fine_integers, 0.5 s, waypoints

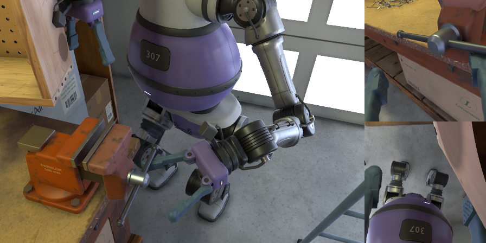R 444 42 1067, 0 0 -100, 0 -100 0, 100. L 595 353 956, 87 -47 -14, -46 -88 13, 100. Camera 895 609 1475, -61 -42 -67, -57 82 0
44353,4224,106694,-31414,7,16,10000,59468,35313,95586,20700,-3818,17440,9985

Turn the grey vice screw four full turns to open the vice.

44318,4226,106717,-31414,7,-1,10000,63643,36820,101293,20647,-3836,17441,10000
